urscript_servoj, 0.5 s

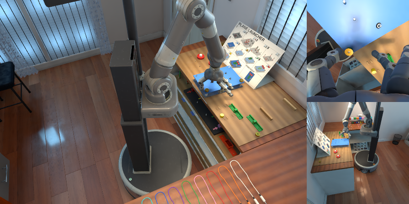R joints -25 20 3 134 -13 29 44, 398 173 881, 3 -2 -100, 95 -30 3, 89, tips 0 -60 176, 30 125 157, 0 53 178, -30 125 157. Torso joints 757. Base. Camera 85 -848 1955, -4 65 -76, 100 1 -5
servoj([-0.4411, 0.3433, 0.0548, 2.3464, -0.2333, 0.5073, 0.7618])
rq_move(105)
set_thumb([0.000, -0.060, 0.176])
set_index([0.030, 0.125, 0.157])
set_middle([0.000, 0.053, 0.178])
set_ring([-0.030, 0.125, 0.157])
set_torso([0.757])
set_base([0.000, 0.000, 0.0000])

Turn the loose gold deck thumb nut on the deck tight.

servoj([-0.4467, 0.3446, 0.0565, 2.3454, -0.2312, 0.5072, 0.7682])
rq_move(114)
set_thumb([0.000, -0.055, 0.176])
set_middle([0.000, 0.052, 0.178])
set_ring([-0.030, 0.124, 0.157])
set_base([0.000, 0.000, -0.0003])
